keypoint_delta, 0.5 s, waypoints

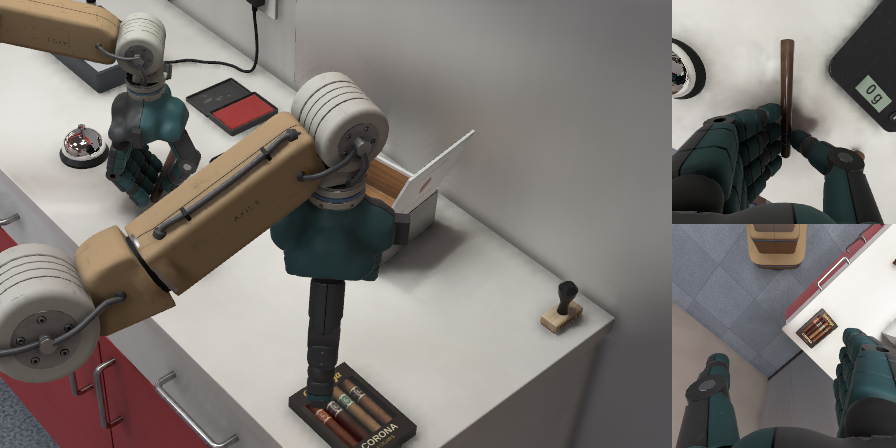R 30 889 848, 0 100 0, 6 0 100, 156, tips 0 -96 181, 43 93 184, 14 93 184, -14 93 184, -43 93 184. L -244 1190 1442, 3 100 2, 99 -2 -14, 11, tips 0 22 180, 43 -15 184, 14 -15 184, -14 -15 184, -43 -15 184. Camera 1239, 3 66 75, 100 -5 0

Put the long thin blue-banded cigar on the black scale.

R500500499500500501500500501 L620390518540481559564484566t500494498i500503499m500503499r500503499l500503499
